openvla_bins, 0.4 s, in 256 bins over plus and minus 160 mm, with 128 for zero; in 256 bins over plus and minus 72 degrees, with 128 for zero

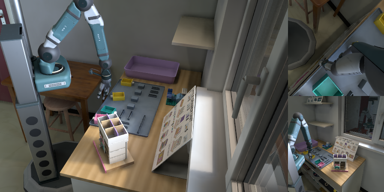R -253 14 1514, -12 99 -3, 13 5 99, 0, tips 51 43 119, 20 51 123, 6 41 64. Base. Camera 948, 5 -82 -56

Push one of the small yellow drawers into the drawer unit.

144 107 169 130 66 87 0 128 128 128 128 128 128 128 128 128 128 128 128
